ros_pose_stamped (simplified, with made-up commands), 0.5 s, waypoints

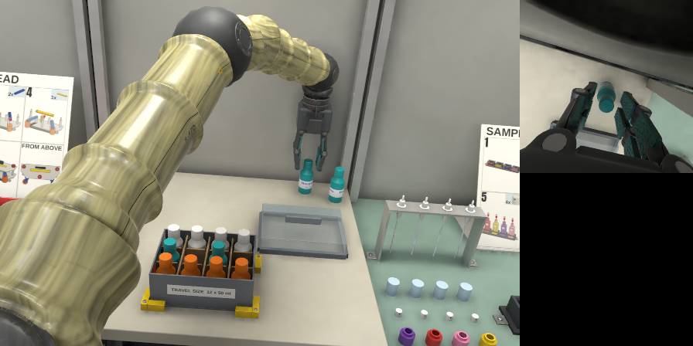R 788 -854 93, 0 0 -100, -38 -92 0, 42. Camera -192 -316 639, 81 -34 -47, -35 -93 7
pose: {position: {x: 0.7882, y: -0.8535, z: 0.0925}, orientation: {x: 0.981, y: -0.195, z: -0.001, w: 0.001}}
gripper: {position: 0.0421}

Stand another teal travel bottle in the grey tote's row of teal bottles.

pose: {position: {x: 0.7879, y: -0.8530, z: 0.0938}, orientation: {x: 0.981, y: -0.192, z: 0.002, w: 0.002}}
gripper: {position: 0.0032}
